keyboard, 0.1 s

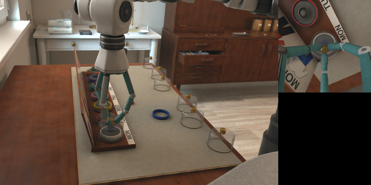R -56 362 635, 0 100 0, 70 0 -72, 14, tips 0 -15 198, 13 6 199, -10 6 199. Base. Camera 438, 2 40 92, 100 -6 0

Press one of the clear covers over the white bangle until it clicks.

> z5 thumb 0 -3 0 index 3 1 0 middle -3 2 0
